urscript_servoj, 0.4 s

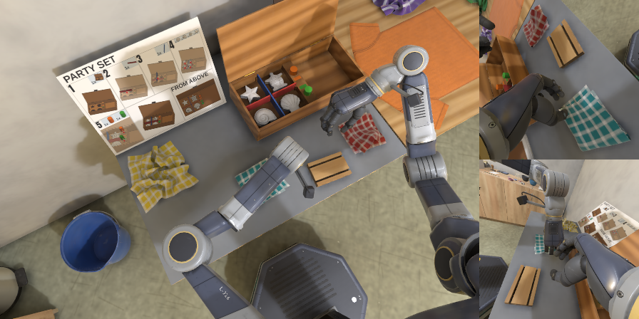R joints 37 61 -26 71 88 -115 -39, 486 -216 183, -26 30 -92, 33 92 21, 29, tips 15 24 124, 23 69 125, 7 69 125, -10 40 66, -21 39 59. L joints 7 84 -87 79 77 -73 -18, 491 -54 69, 19 37 -91, -10 93 36, 27, tips 15 -26 124, 24 -68 126, 6 -68 126, -10 -40 66, -22 -39 59. Torso joints 483. Base. Camera 303 173 946, 29 -14 -95, -47 -88 -1
servoj([0.6408, 1.0563, -0.4562, 1.2315, 1.5415, -2.0120, -0.6853]) # right
rq_move(177) # right
set_thumb([0.015, 0.024, 0.124]) # right
set_index([0.023, 0.069, 0.125]) # right
set_middle([0.007, 0.069, 0.125]) # right
set_ring([-0.010, 0.040, 0.066]) # right
set_little([-0.021, 0.039, 0.059]) # right
servoj([0.1246, 1.4698, -1.5245, 1.3704, 1.3385, -1.2710, -0.3217]) # left
rq_move(182) # left
set_thumb([0.015, -0.026, 0.124]) # left
set_index([0.024, -0.068, 0.126]) # left
set_middle([0.006, -0.068, 0.126]) # left
set_ring([-0.010, -0.040, 0.066]) # left
set_little([-0.022, -0.039, 0.059]) # left
set_torso([0.483])
set_base([0.000, 0.000, 0.0000])

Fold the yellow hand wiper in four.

servoj([0.6412, 1.0554, -0.4568, 1.2321, 1.5408, -2.0116, -0.6863]) # right
set_thumb([0.015, 0.025, 0.124]) # right
set_index([0.023, 0.068, 0.125]) # right
servoj([0.2474, 1.4917, -1.4438, 1.4583, 1.3994, -1.2606, -0.3013]) # left
rq_move(178) # left
set_thumb([0.015, -0.025, 0.124]) # left
set_index([0.024, -0.069, 0.126]) # left
set_middle([0.006, -0.069, 0.126]) # left
set_ring([-0.010, -0.040, 0.067]) # left
set_little([-0.021, -0.039, 0.059]) # left
set_base([0.000, 0.000, 0.0001])
